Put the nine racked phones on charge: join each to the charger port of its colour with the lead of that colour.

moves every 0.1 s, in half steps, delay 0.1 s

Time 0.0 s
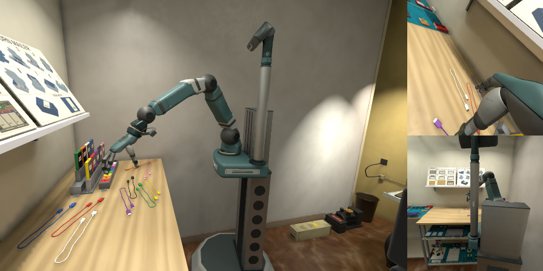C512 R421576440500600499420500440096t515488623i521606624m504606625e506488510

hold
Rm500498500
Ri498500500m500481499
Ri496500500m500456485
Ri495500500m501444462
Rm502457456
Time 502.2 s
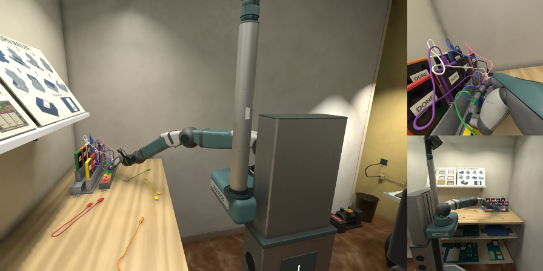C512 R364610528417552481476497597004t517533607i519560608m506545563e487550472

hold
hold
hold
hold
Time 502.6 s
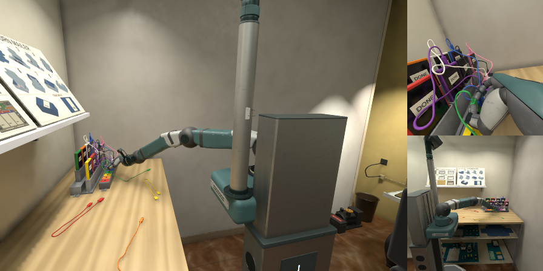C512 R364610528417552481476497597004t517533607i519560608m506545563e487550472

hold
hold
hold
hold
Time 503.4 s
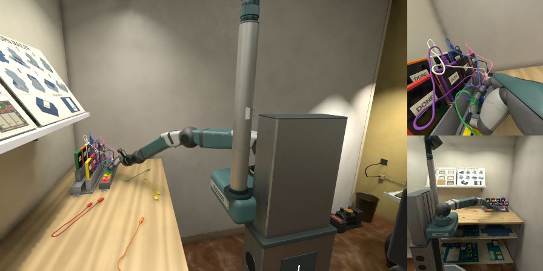C512 R364610528417552481476497597004t517533607i519560608m506545563e487550472

R500502500
R501506502t501509496i501491495
R501510502i501491494
R500512500
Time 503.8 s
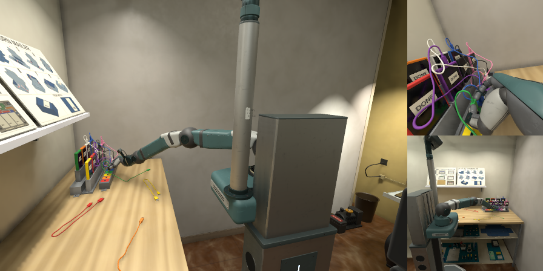C512 R364610528417552481476497597004t517533607i519560608m506545563e487550472

R500512500t501510495
R502512499
R502514499t501511495i502490494
R499516498t501513494i503488493
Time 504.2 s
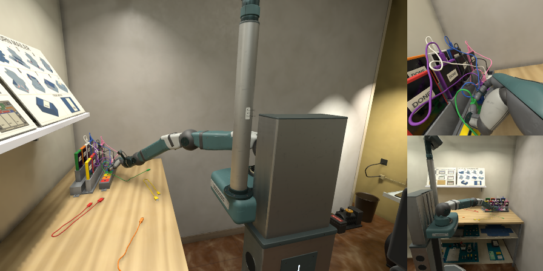C512 R364612528417552482476497597004t518533607i518560607m506545563e487553472

R500514497t501515492i503486492
R503512497t500517491i503485491
R500510500t501519489i502483489
R498508501t501521488i504481488
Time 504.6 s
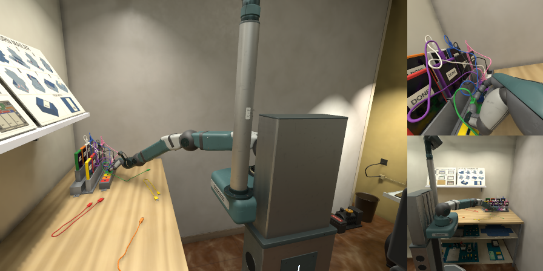C512 R364613528416552482477496597004t519533606i518560607m506545563e487554472

R496508498
R495508497
R497510497
R500510497
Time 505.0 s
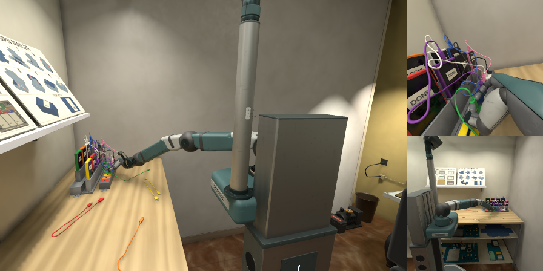C512 R364613528416552482476497597004t520533607i518560607m506545563e487555472

hold
hold
hold
R497512497t500522487i505480487
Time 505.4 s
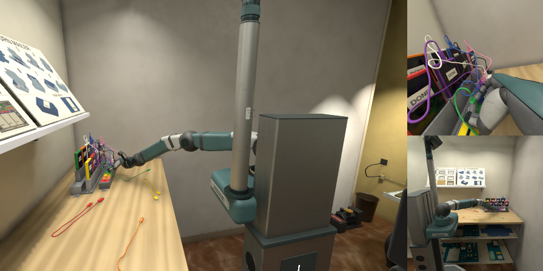C512 R364613528416552482476496597004t520533607i518560607m506545563e487554472

R497514497t500522486i505480486
R499518496
R499520496
R497524497
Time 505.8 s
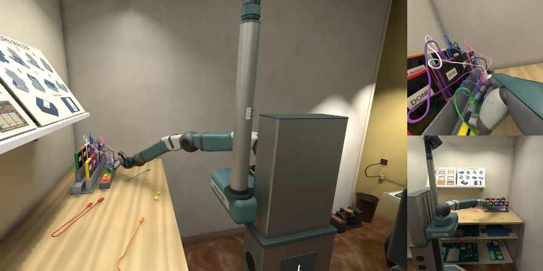C512 R364613528416551482476496597004t520533606i518560607m506545563e487555472

R497526497499500498500
R498528494t501523486i504480488
R498532494
hold
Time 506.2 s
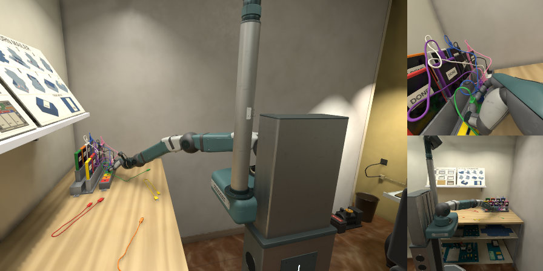C512 R364615528416551482476496597004t520533607i519560607m506545563e487557472

hold
hold
hold
hold
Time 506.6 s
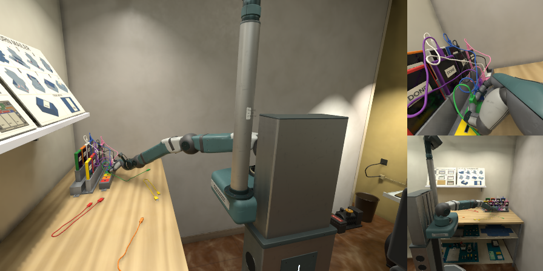C512 R364615528416551482477496597004t521534607i519560607m506545563e487557472

hold
hold
hold
hold
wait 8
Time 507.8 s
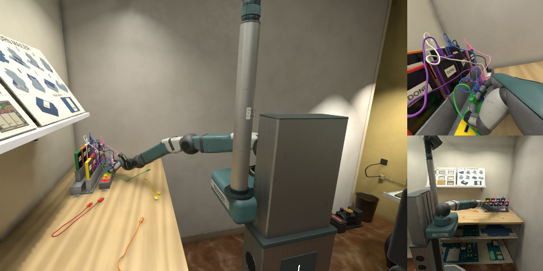C512 R364616528416551482477496597004t520534607i519560607m506545563e487557472

hold
hold
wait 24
R495516494t500523485i504479486
R492518494
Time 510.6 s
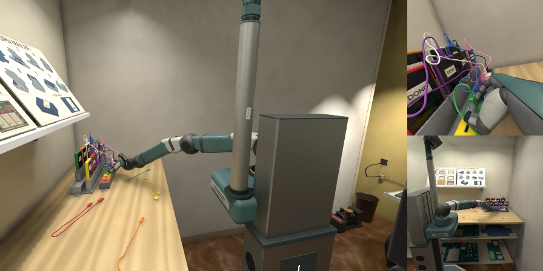C512 R364616528416551482477496597004t520534607i519560607m506545563e487557472

R495518494
R496518493
R496518495
R495518497
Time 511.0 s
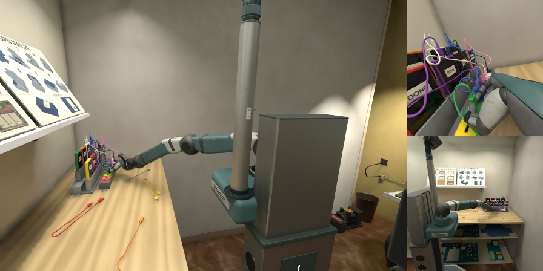C512 R364616528416551482477496597004t520533607i518560607m506545563e487558472

R493518495
R492518494
hold
R494518492
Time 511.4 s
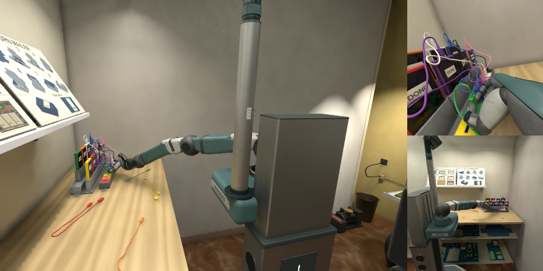C512 R364616528416551482477496597004t520533607i518559607m506545563e487559472

hold
hold
hold
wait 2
R497510497
